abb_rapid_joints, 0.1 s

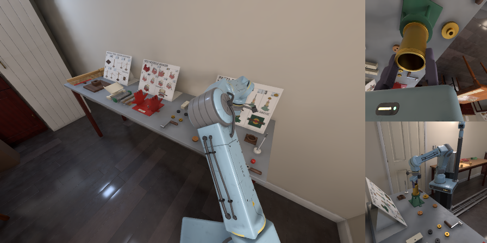R joints -38 45 -66 89 -112 -88 71, 597 1 177, 0 0 -100, -98 -19 0, 48. Torso joints 495. Base. Camera 24 195 641, 75 9 -65, 12 -99 0
MoveAbsJ [-37.9,45.0,-65.5,88.9,-112.0,-88.0,71.4], vmax, fine, tool0;
g_MoveTo 48.4;
Set_torso [494.8];
Set_base [0.0,0.0,0.0];

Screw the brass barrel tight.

MoveAbsJ [-39.8,46.4,-67.8,88.7,-109.8,-89.4,94.8], vmax, fine, tool0;
g_MoveTo 38.6;
Set_base [-0.1,0.0,0.0];
